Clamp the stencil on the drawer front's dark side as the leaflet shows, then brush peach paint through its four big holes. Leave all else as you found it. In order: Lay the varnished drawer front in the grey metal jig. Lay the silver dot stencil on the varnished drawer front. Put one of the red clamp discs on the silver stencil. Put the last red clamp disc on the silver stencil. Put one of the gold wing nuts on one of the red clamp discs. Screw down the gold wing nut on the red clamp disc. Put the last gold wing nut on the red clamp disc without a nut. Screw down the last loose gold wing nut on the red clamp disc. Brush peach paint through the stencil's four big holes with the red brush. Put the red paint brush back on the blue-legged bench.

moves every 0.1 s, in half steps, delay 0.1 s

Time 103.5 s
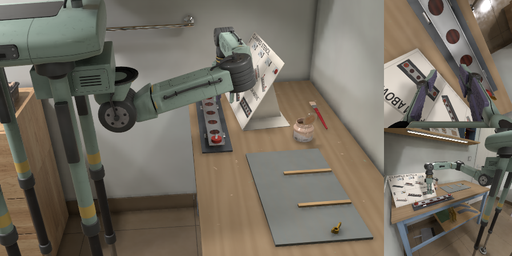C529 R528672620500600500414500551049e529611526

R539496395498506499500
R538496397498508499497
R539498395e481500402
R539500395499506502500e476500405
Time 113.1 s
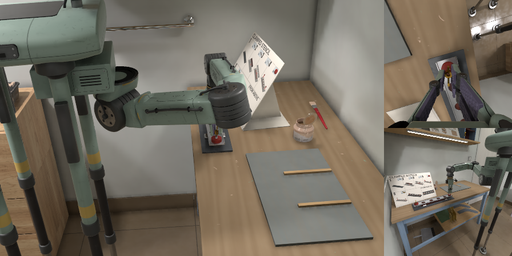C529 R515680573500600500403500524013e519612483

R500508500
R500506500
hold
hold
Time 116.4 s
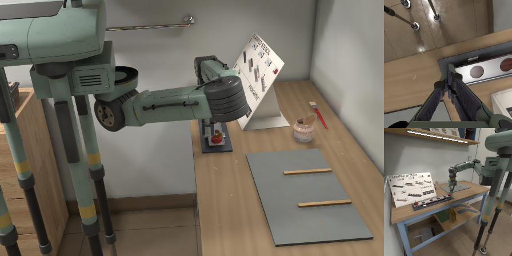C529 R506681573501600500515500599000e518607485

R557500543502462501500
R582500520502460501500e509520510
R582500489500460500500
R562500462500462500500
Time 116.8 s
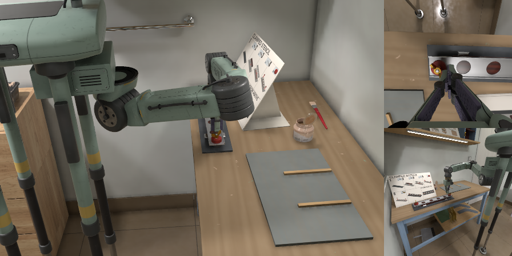C529 R520681578499600500486500599000e521611488

R520502443501462498500
R478500437501460498500
R439500449499460497500e470498453
R418500469498460499500e480494472
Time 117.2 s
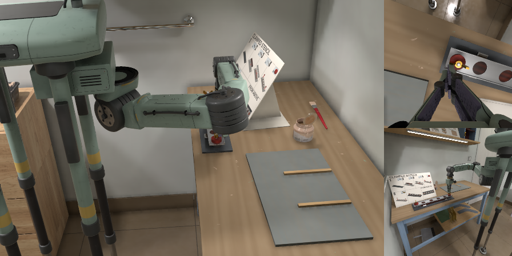C529 R518681567500600500459500591000e515613476

R426500506500462500500e504496508
R449502537499462502500
R490502564499460502500
R527502573499460502500
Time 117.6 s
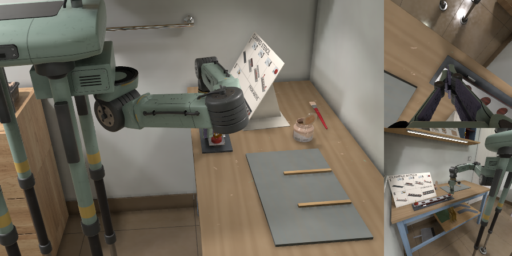C529 R508681572500600500435500576000e519613483

R559500561499462502500
R572500536500460500500e517512531
R564500493500460500500e497508490
R541500455501460498500
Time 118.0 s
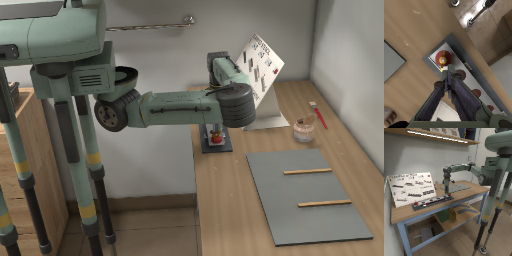C529 R520681580499600500416499554000e523616489

R507500426501462498500
R476502417501462498500
R450502438500462500500
R438500472500460500500e481502474
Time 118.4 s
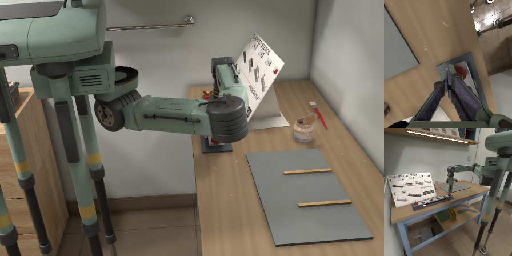C529 R517681565500600501404500529000e515619474

R442500520497460501500e515494522
R454502558497460501500e542494568
R486502582499460502500e551500590
R514500586502460501500e544506587
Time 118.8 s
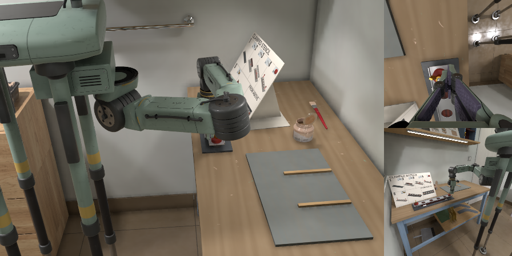C529 R509681574500600499400500500000e521618485

R541500557502462501500e525512549
R557500518500462500500e507510511
R559500470500462500500e487512466
R550500435502462501500e469512432
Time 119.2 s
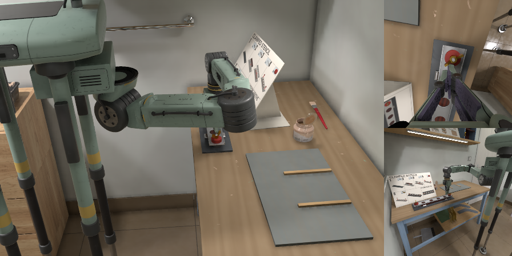C529 R519681579499600499404499472000e523620489

R522500419503462499500
R490500425501462498500
R458502458498462499500
R437502493498460499500
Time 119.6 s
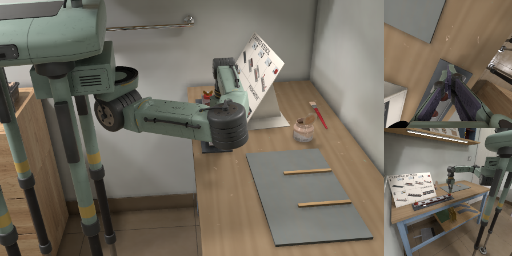C529 R519681565500600500415500447000e516623475

R430500535500460500500
R440500564499460502500e542494574
R472502573497460501500e545492584
R509502565500460500500
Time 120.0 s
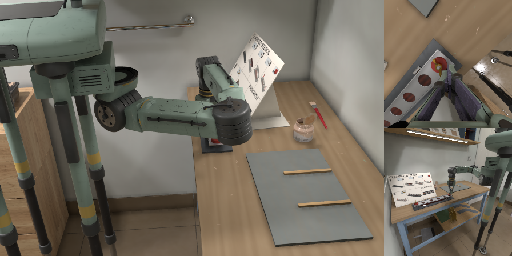C529 R507682576500600499435499424000e523622487

R549500536502462501500
R571498508502464501500
R554484496500478500500
R524472493500490500534
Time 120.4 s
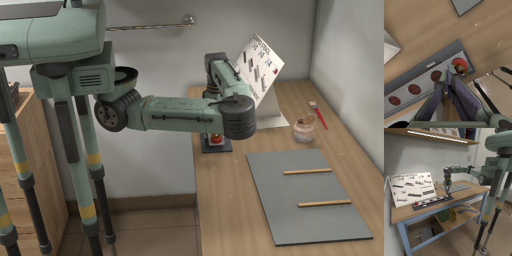C529 R518680580499600500454499411000e524624490

R495476485501482498500e492486487
R486488474501468498500e488496474
R485496471500462500500e488504474
R488498474500462500500e489510477
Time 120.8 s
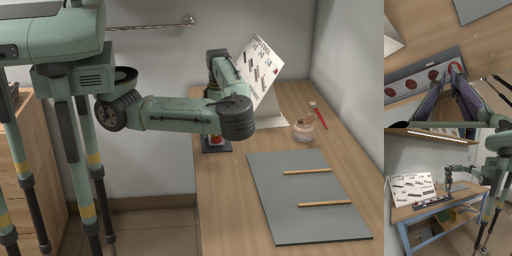C529 R516677576500600500472500404020e522623486

R490500481500460500500e491508482
R493500489500462500500e495506490
R498500495499476502500
hold
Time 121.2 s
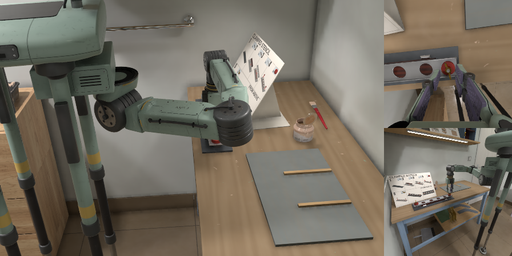C529 R515677573500600500497500400034e521625483

hold
hold
R499514502500492500500
R499526502500484500500
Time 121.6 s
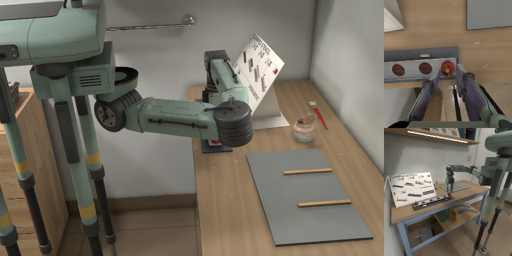C529 R515678573500600500499500400034e521625483

R499534502500486500500
R500530500
R500518500
hold
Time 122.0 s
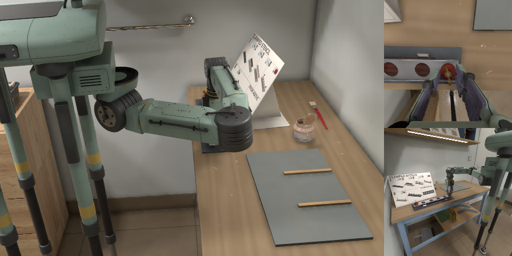C529 R515684573500600500505500400034e521629483

hold
R500498500501500498473
hold
R500500500500500500500
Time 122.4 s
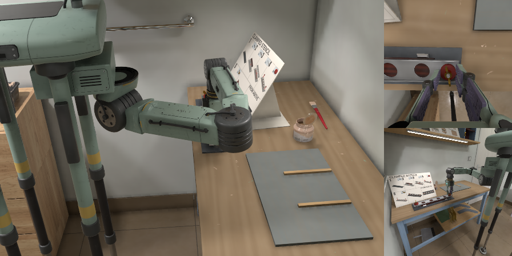C529 R515684573500600500505500400030e521629483

hold
hold
hold
hold
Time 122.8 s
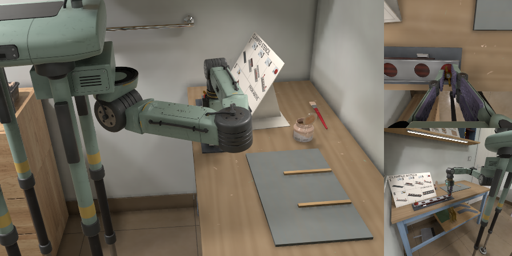C529 R515684573500600500505500400014e521629483

hold
R500500500500508500500
R500500500500546500500e499488502
R500500500500588500500
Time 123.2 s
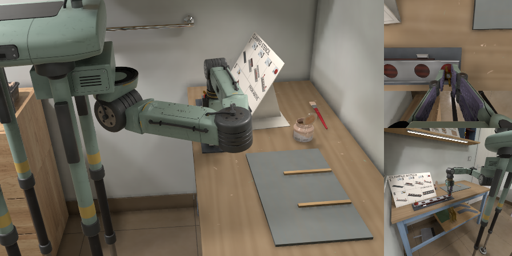C529 R515684573500600500492500400014e521628483

R500500500500610500500
R500500500500614500500e499488497
R500500500500616500500
R500500500500614500500e498482499
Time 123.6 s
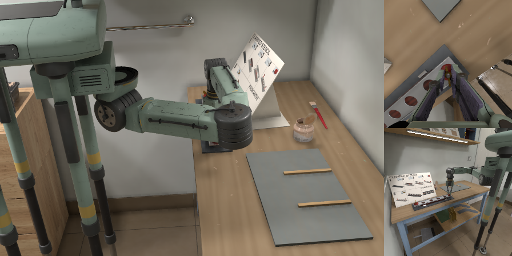C529 R515684573500600500422500437014e521626483

R500500500500614500500
R500500500500614500500e498484499
R500500500500616500500
R500500500500612500500e497480501
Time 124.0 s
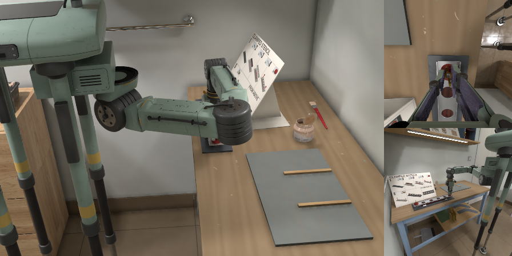C529 R515684573500600500401500514014e520623483

R500500500500614500500
R500500500500614500500e496478499
R500500500500614500500
R500500500500610500500
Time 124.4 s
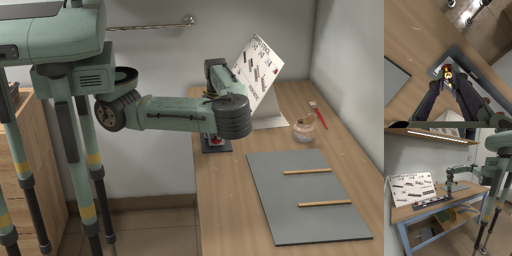C529 R515684573500600500443500582013e520618483

R500500500500594500500e497482501
R500500500500574500500
R500500500500562500500
R501500498500560500500
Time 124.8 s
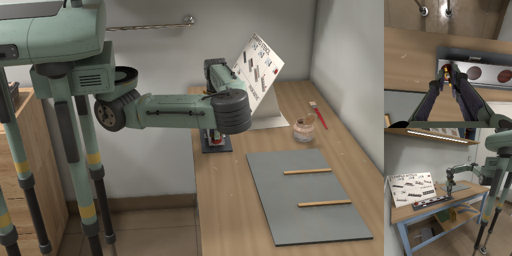C529 R514684573500600500496500600014e520616483

R501500498500560500500e496486499
R501500498500558500500
R501500498502540501500
hold
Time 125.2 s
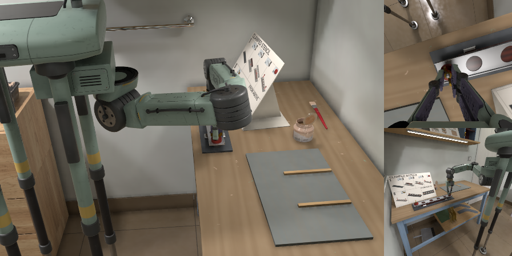C529 R514684573500600499529501596015e519613484

hold
R501500496500544500500
R501500496500576500500e494482498
R501500496500564500500
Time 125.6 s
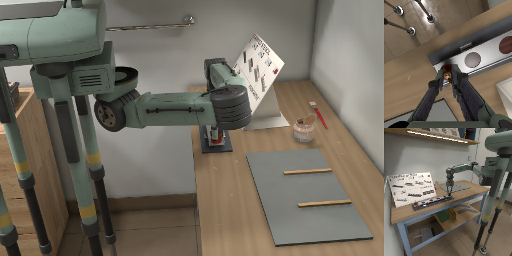C529 R515684573500600500552500585018e519612484

hold
hold
hold
R498500495500462500530
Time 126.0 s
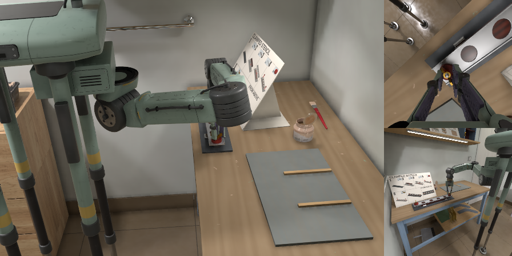C529 R515684573500600500561500580019e519611484

R498500495500414500500e501518490
R499500497502392501500
R501500498501386498500e503522499
R502502501501386498500
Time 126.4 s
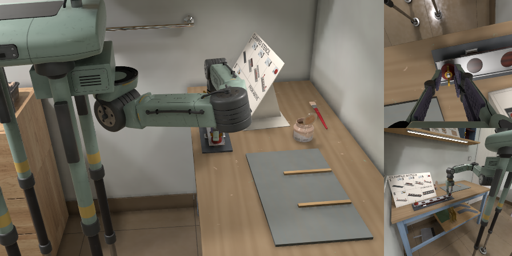C529 R515684573500600500494500600036e519616483

R500500500500386500500e503516499
R500500500500386500500
R502496501500394500500
R506474502500430500500
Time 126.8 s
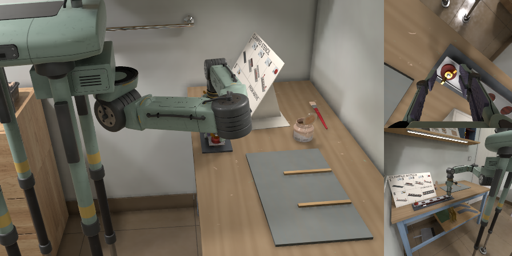C529 R515684573500600500423500564049e520620482

R514452503500472500497e498478506
R545450505500486500500e499476508
R578462508500484500496e504486514
R596470510500480500500e509496518
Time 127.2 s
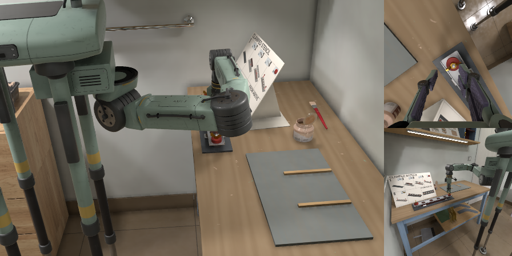C529 R524674574500600500413500549044e520617484

R600472512500480500500e511496523
R600472512501480498500
R602472512499480497495
R600472512499480497500
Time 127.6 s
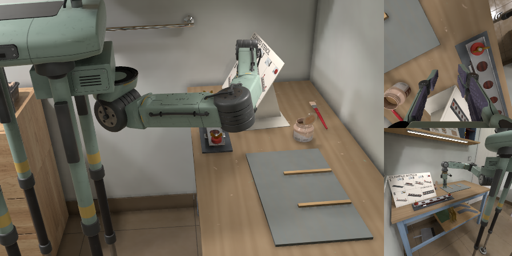C529 R545668576499600500407499536040e523617489

R600472512501478498496e515490541
R600472512501478498500e514490543
R600472510501480498497e516488552
R602472512499480497500e515490558
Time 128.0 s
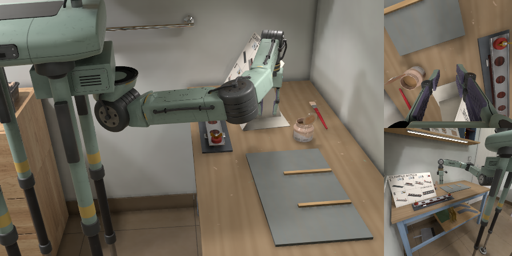C529 R566662579499600500402499521033e526615499

R602474512499480497500e514488564
R595474512501480498500
R590476510501482498497
R569482507499486496500
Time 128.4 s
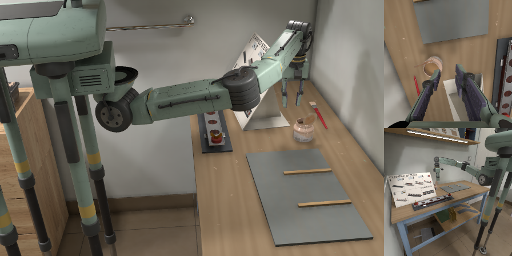C529 R586657581498600500400498506030e529613514

R545488505499490496500
R523494502
hold
hold
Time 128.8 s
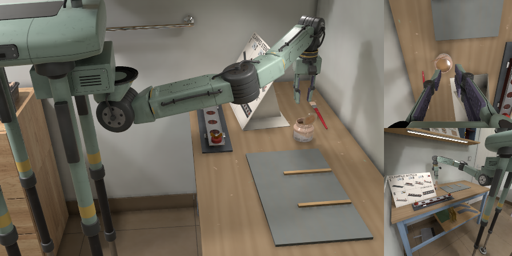C529 R592655582499600500400499501030e529613520

hold
hold
B504505501
B511512502
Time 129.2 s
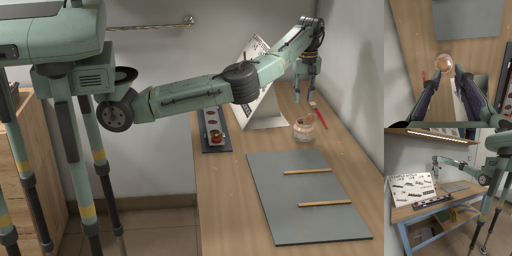C529 R592655582500600500400500502030e530613520

B519521503
B526529504
B531535505
B534538506
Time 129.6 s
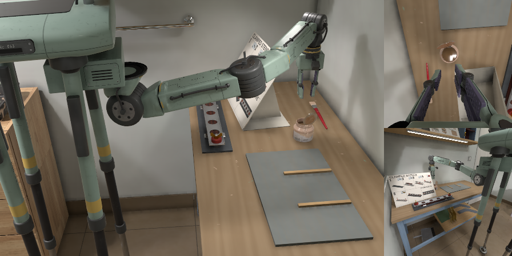C529 R600655597500600500400500501030e538613534

B534538506
R500500500 B532536505
B529532504
B524527504
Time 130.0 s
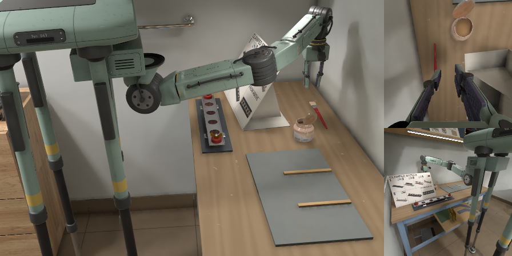C529 R610655618500600500400500499030e549613554

B517519503
B510511502
hold
hold
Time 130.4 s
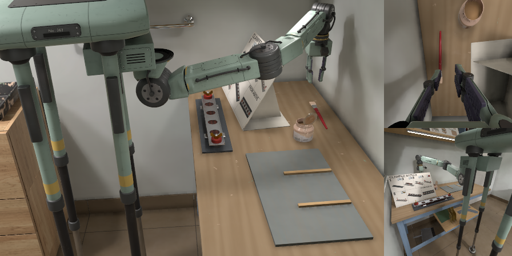C529 R614655626500600500400500498030e553613561

hold
hold
hold
hold
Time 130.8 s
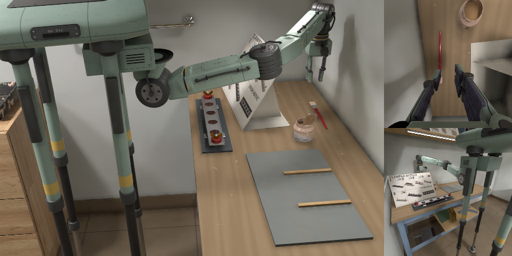C529 R613655625500600500400500498030e553613560

hold
E496507
E487525
E478544
E475550
E482537
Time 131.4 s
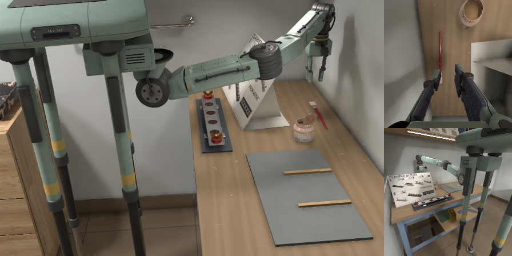C529 R613655625500600500400500498030e553613561

hold
hold
hold
hold
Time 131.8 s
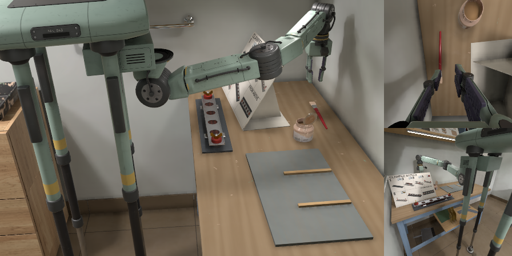C529 R613655625500600500400500498030e553613561

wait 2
R504512501
R510528503500502500500
R517554505
R525574509500504500500
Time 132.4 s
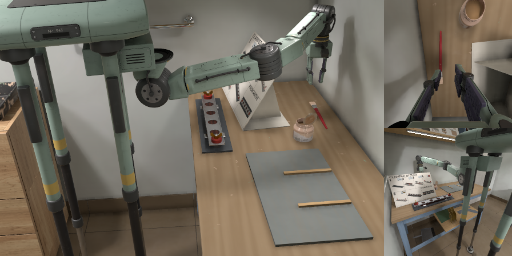C529 R615659625500600500400500499030e554616562

R528588510500504500500
R529590508501504498500e507542521
R523588506e504538516
R517580505501502498500e503534513
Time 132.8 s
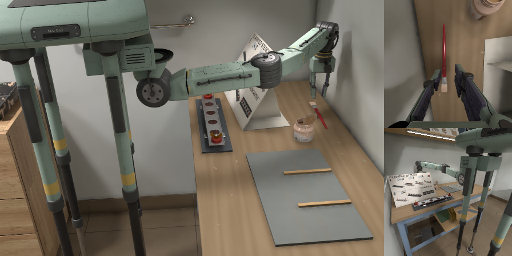C529 R621677627500600500400500502030e555625566

R508562502500502500500
R502540501
R500518500
hold
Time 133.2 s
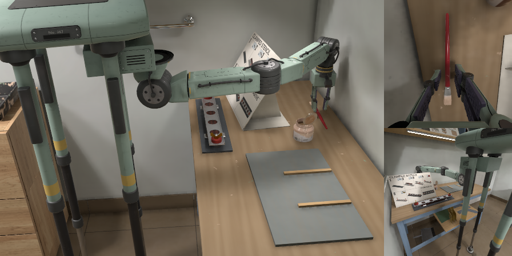C529 R622689628500600500400500503030e555630567

hold
R500500500
R500502500
R502514501
R502524501
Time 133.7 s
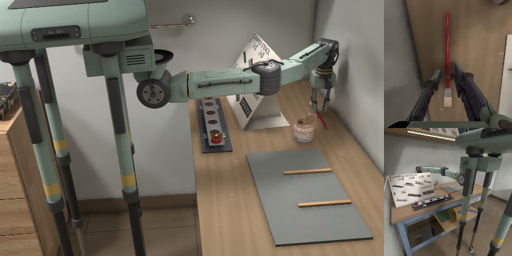C529 R622689628500600500400500503030e555630567

R502530501
R500524500
R500516500
hold
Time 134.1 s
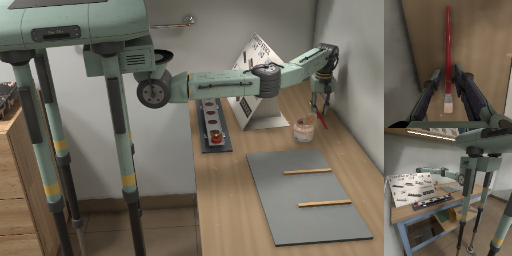C529 R622695628500600500400500503030e555633567

hold
R500502500500498500490
R500502500500498500490
R500502500500500500490
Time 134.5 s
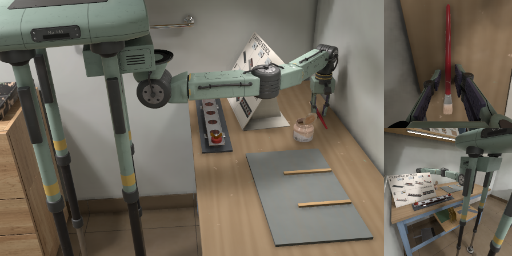C529 R622695628500600500400500502026e555633567

R500502500500500500474
hold
hold
hold
